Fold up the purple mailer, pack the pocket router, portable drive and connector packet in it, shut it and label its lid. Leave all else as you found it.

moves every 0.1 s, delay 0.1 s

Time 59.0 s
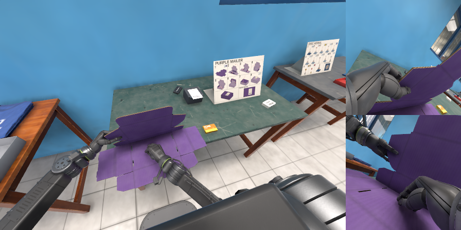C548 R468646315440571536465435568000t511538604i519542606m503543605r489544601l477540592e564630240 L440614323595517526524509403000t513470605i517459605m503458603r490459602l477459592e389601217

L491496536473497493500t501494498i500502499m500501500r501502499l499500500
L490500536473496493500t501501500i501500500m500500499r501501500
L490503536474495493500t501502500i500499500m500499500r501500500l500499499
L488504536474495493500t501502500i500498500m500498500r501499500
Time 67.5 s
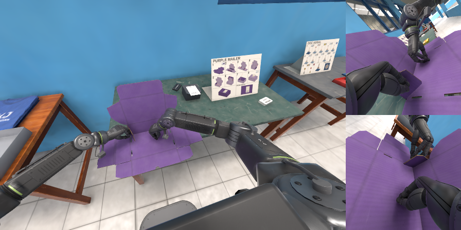C548 R479647336510599498403510523000t511541603i518539604m503542604r490543602l477544592e568598309 L444638334529590533442544431000t511466605i518459605m503458605r489458602l477456592e385590240

Rt504514494i499493497m501495498r500499499 L525502510506483497500
Rt504514494m501496499 L520505514505480498500
Rt504513495i499494498 L516508518503476499500
Rt503510496i499496498r500501501 L513511521500474500500
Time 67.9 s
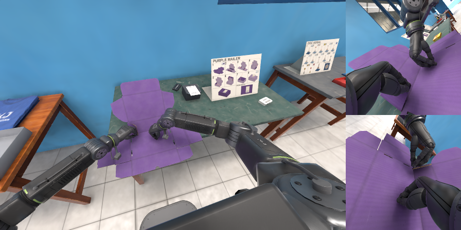C548 R479647336510599498403510523000t511541603i518538604m504542604r490542601l477544592e568598309 L452638337525587543457550425000t511466605i518459605m503458605r489458602l476456592e396607237

Rt502501500i499501500m500499500r500502501 L509510516498477501500t501497499i500499500m500499500r500499500
Rt502499500 L502500500499490501500t501504500i501489503m500493501r500493501l499494501
L499490480501503500500t500514500i501483502m499484502r500488501l499485501
Rt502502499i499499499 L502486462503510499500t500520499i501482500m500481501r499479501l500484500
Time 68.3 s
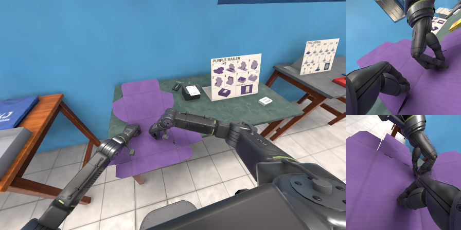C548 R479647336510599498403510523000t511540603i518540605m503542604r490544602l477544592e567598309 L454640341516587547472550418000t512467605i518455606m503455605r489455603l476453593e406616234

Rt503508497i499496498m500497499 L511489451504511499500i500484499r500484500l501485499
Rt503511496i499495498m500496499r500499500 L520494445504508498500m501489498r501490499
Rt504512495 L527497442504505498500t501503500i499494499l501495499
Rt504511496 L531500441503503498500m500498499
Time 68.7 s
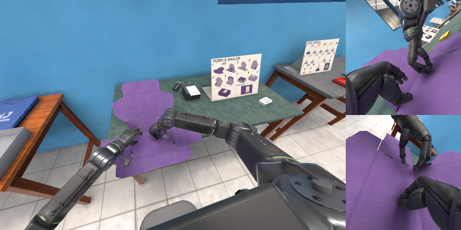C548 R479647336510599498403510523000t510540603i517539604m503542604r490544602l477544592e568598309 L459636324523584550465555424037t512485604i518436606m503436605r490437602l477436592e402615221

Rt504509497m501497500 L530501440504501498500i499500499l500499500
Ri500496499 L527504438507501496500
Rt503507498i500497499 L523506435511500495500
Rt503505498i500498499m500498500 L519509434513500494500
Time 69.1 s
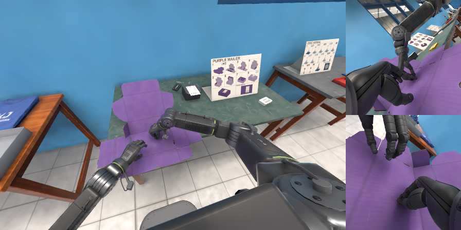C548 R479647336510599498403510523000t511540603i518539604m503542604r490543602l477544592e567598309 L467636307526580554465560428036t512485604i517437605m503436605r490437602l477435592e409617200

Rt502501500i500501500m500499500 L517513436513500494500
Rt502499500r499501500 L514522446511500495500
Rt502500500 L510532462508500496500
Rt502501500 L504538485505500497500
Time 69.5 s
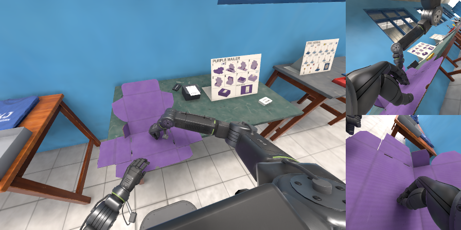C548 R479647337510599498403510523000t511540603i518539604m503542604r490544602l477544592e567598310 L472640288531570565470572437036t512485604i517436605m503436605r490437602l477435592e419613180

Rt503504499i499498499m500498500 L498537505
L493526522
Rt503502500i499499500 L491510530
Rt503504499 L493489529498500501500
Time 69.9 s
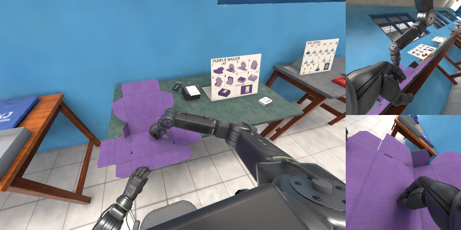C548 R479647337510599498403510523000t510540603i517539604m503541604r489544602l477544592e567598310 L471650291533566567471575440036t512485604i517436605m503436605r490437602l477435592e420617184

Ri500498499m501498500 L496472524496500502500
Rt503503499i500499500m501499500 L498461521493500504500
L498459522490500506500
Rt502501500 L496462527486500507500t499497500
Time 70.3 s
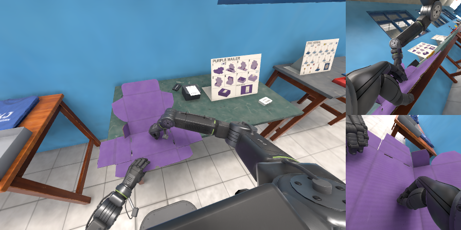C548 R479647337510599498403510523000t511540603i518540605m503542604r489544602l477544592e567598310 L470641298530572563469570435042t515491605i517436605m503436605r490437602l477435592e414617191

Rt503502499 L495467532483501509500t497493500
L494475536480502510500t497490500
L494483537479502511500t497489500e471491576
Rt503507498i499497499m500498500r501499500 L494492537478502511500t496488499
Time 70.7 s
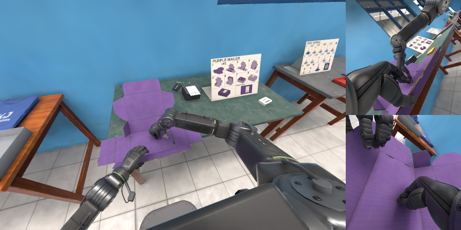C548 R479647337510599498403510523000t510540603i518539604m503542604r489544602l477544592e567598310 L468633307524584549463555425041t515490605i517436605m503436605r490437602l477435592e404616211

Rt503508497m500497499 L493499535478502512500t496488499
L493505534478503512500
Rt503506498i500498499m501498500 L494510534479503512500t496490499
Rt503507498i500497499 L495515533479503511500t496493499
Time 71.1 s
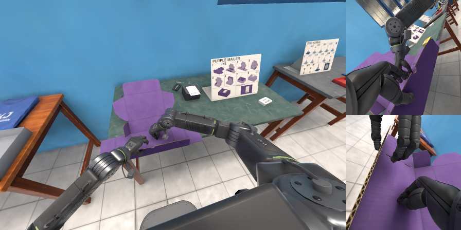C548 R479647337510599498403510523000t510540603i517539604m503541604r490543602l477544592e567598309 L465634318512596524455527415034t514482605i517436605m503436605r490437602l477435592e402613233

L496517529481502510500
Rt503504499i500499500 L497513519487502507500t496495499
Rt502501500i499500500m500499500 L498507510493501504500t496496499
Rt502500500
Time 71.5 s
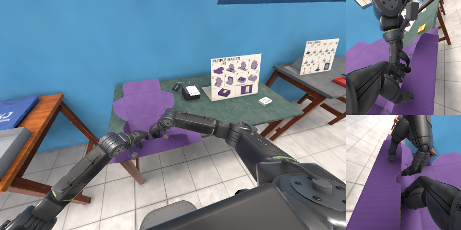C548 R479647337510599498403510523000t511540603i518539605m504542605r490543602l477544592e567598309 L464638324504600507452508412035t515483605i517436605m503436605r490437602l477435592e404611245

Rt502501500 L499500500501500500500t494495498
Rt503504498i500498499m500498500 L501493491508500496500t493495498
L502488485513499493500t493496498
Rt503506498 L503489486512499494500t494497499
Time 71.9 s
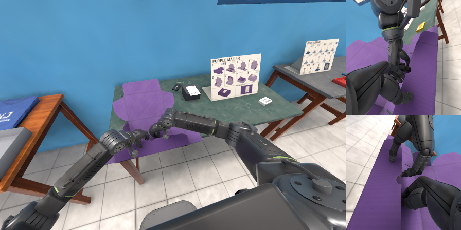C548 R479647336510599498403510523000t510540603i518539604m503541604r490543602l477544592e567598309 L464636322507599512453514413033t511481604i517436605m503436605r490437602l477435592e403611241

Rt504512495i499495498m501497499r500499500 L502493491
Rt504514494i499494497 Lt497500500
Rt503511496i499495498
Rt503510496i499496498m500497499 Lt498500500
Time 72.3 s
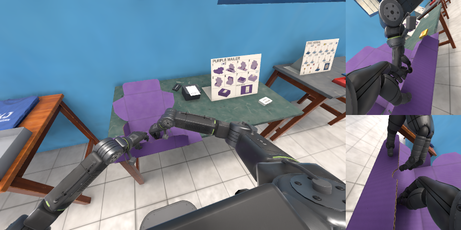C548 R479647336510599498403510523000t511541603i518539604m504541604r490542602l477544592e567598309 L465634320509598518454520413033t510482604i517436605m503436605r490437602l477435592e402612237

Rt503511495i499495498 Lt499501500
R503509498t503508496i499496498 L502497492505500497500t499501501
R504513498 L504492481512499494500t500502501
R505514498t503510496i499496498 L506487471518498491500
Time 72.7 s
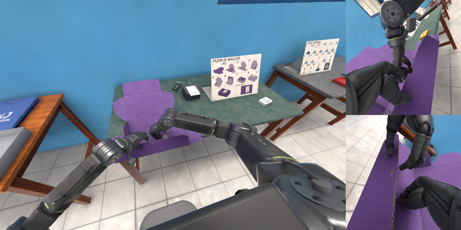C548 R479647336510600498403510523000t511541603i517538604m503541604r490542602l477544592e567598309 L465633318512597522455525414035t510483604i517436605m503436605r490437602l477435592e401613234

Rt504514494i499494497m501496499r500499499 L507484465521498489500t501501500
L501476471517500492500
L492466483510502496500t501500500i500501500
R504514498 L485468498503507503500
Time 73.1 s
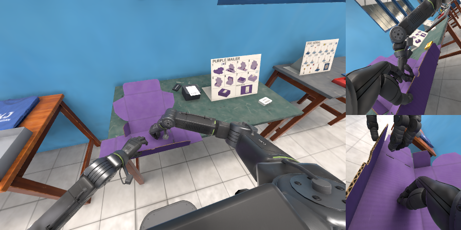C548 R479647337509600499403509523000t511541603i517539604m504541604r490541601l477544592e568598310 L466626310520589540459545421036t511485605i517436605m503436605r490437602l477435592e399612220

Rr500501500 L480478511499511509500
L478490519496515513500t501500500
L476497523495516514500
L474499524495517515500m500501501
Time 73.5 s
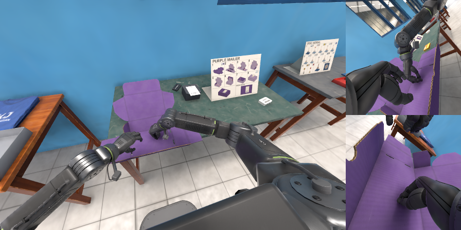C548 R479647337510600499403510523000t511541603i517539604m504541604r490542601l477544592e568598309 L459621314515592536443537427035t512485605i517437605m503436605r490437602l477435592e389601228

L474500525496517515500
L474500525496517515500
L475500525496517515500t500499500r500501500
L475500525495517515500l500501500
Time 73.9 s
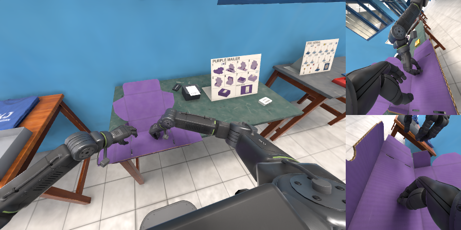C548 R479647337510600499403510523000t511541603i517538604m504541604r490542601l477544592e568598309 L450621322505595530425523438035t512485605i517437605m503437606r490437602l477435592e385592237

L475500525495517515500
L476501525495517515500
L476501524496517515500
L482500519497513512500
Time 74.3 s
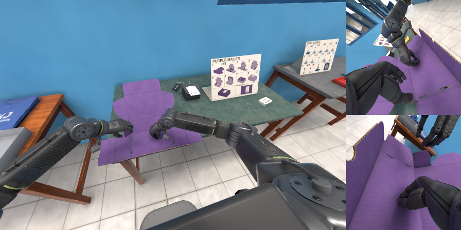C548 R479647337510600499403510523000t511541603i517538604m504541604r490542601l477544592e568598309 L441622330493597524411505455034t513484605i517437605m503437606r490438602l477436592e386588246

L489500511
hold
L498500502500501502500
hold
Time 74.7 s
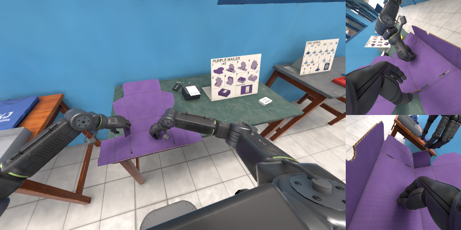C548 R479647337510600499403510523000t511541603i517538604m504541604r490542601l477544592e568598309 L439622332490597524409500459034t513484605i517437605m503437606r490438602l477436592e387587249

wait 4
L501501501
L501501502
hold
hold
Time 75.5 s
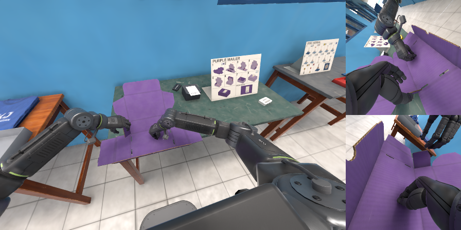C548 R479647337510600499403510523000t511541603i517538604m504541604r490542601l477544592e568598309 L439622332489597524409500459034t513484605i517437605m503437606r490438602l477436592e387587250

hold
L499500504500501500500
L497502507500503500500
L497510507
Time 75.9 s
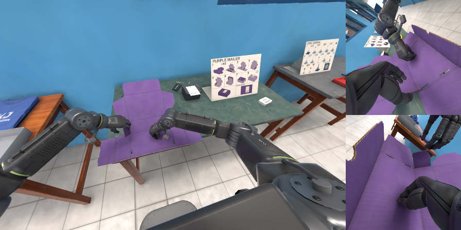C548 R479647337510600499403510523000t511541603i517538604m504541604r490542601l477544592e568598309 L438622333489596524408500460034t513484605i517437605m503437606r490438602l477436592e387587250

L498520505t500497500i500502500m500504500r500503500l500502500
L499527503t500495500i500505500m500506500r500505500l500504500
L500531503t500495500r500505500l500504500
L500532503t500495500i500505500m500506500r500505500l500505500
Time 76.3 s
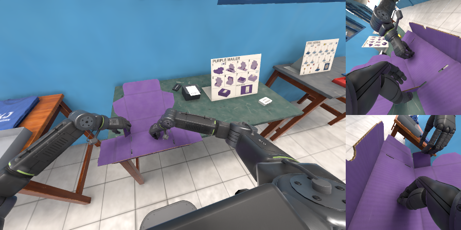C548 R479647337510600499403510523000t511541603i517538604m504541604r490542601l477544592e568598309 L437629334490597524408500461026t513480605i517441605m503442606r490442602l477439592e389589251

L501530502t500495500i500505500m500506500r500505500l500505500
L500522501t500495500i500505500m500506500r500505500l500505500
L500512501t500495500i500505500m500506500r500505500l500505500
Lt500495500i500505500m500506500r500505500l500505500
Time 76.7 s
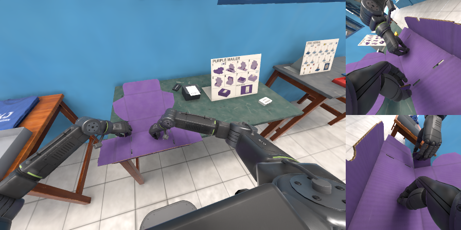C548 R479647337510600499403510523000t511541603i517538604m504541604r490542601l477544592e568598309 L437637335490597524408500461014t513475605i517447605m503449606r490447602l477445592e391592250

Lt500495500i500505500m500506500r500505500l500506500
Lt500495500i500505500m500506499r500505500l500506500
Lt500498500i500505500m500506499r500501500l500506500
Lt500500499i500505500m500501499l500506500
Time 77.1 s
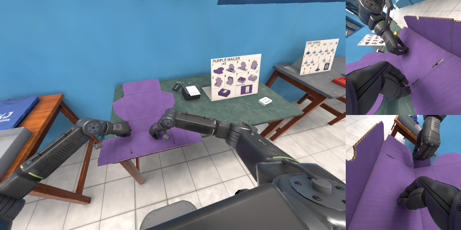C548 R479647337510600499403510523000t511541603i517538604m504541604r490542601l477544592e568598309 L437637335490596524408500461006t512472605i517452605m503455606r490451603l477451592e391593250

Lt500499499i500506500l500501500
Lt501491498i500502499m501503499r500501499l501502499
Lt502483495i500505497m501505498r500502499l501503499
Lt503476491i499508495m501507497r500503499l500503499
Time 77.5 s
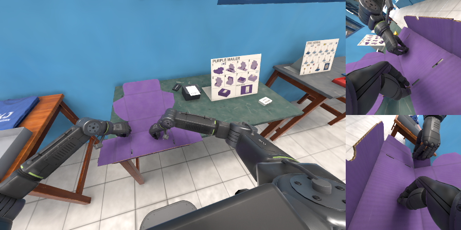C548 R479647337510600499403510523000t511541603i517539604m504541604r490542601l477544592e568598309 L437637335490596524408500461001t512471605i517459605m504455606r490451602l477452592e391592250

Lt503477491m500508496
L500501500m500509496r500503499l501504499
Li500504498
Lr500504499
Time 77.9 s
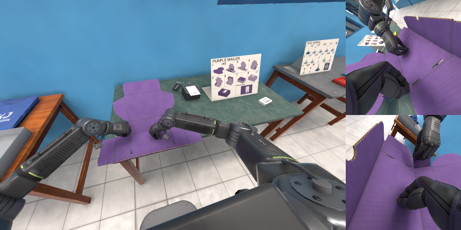C548 R479647337510600499403510523000t511541603i517539604m504541604r490542601l477544592e567598309 L438637335490596524408500462000t511469605i517459603m503455606r489452602l476452592e391592250

Rt504515493i499493497 L500502499m501510495
Rt504516493m500495498 L503505496500496500500
L507509492500494500500
Rt504514493 L511512491499491499500
Rt504511495i500495498m501496499r500501501 L514514493499488499500
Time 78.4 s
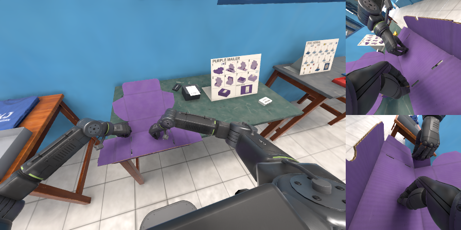C548 R479647337510600498403510523000t510542603i516538604m503541604r490542601l477544592e567598309 L439638334489596525409500459000t511470605i517460603m504456606r489452602l477452592e390594249

L517514497499486499500t505478491i500502499m500508496l500504499
Rt504514494i500494497 L518513500499486500500
Rr500499500 L518513504499486499500l497504499
Rt504514494 L517513506499486499500
